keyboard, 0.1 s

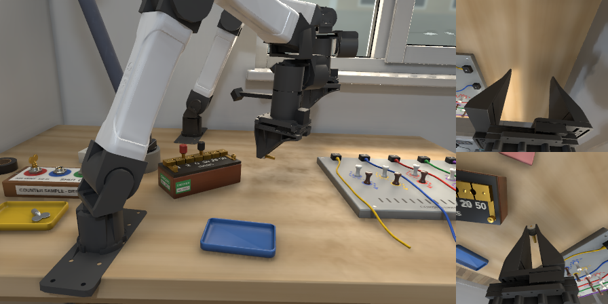R 83 231 685, -2 100 3, 58 -2 81, 15. L 230 179 968, 4 100 -4, 14 4 99, 75. Camera 1071, 1 32 95, 100 -4 0

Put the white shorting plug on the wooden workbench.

R> d2 f8 w12 e3 x10
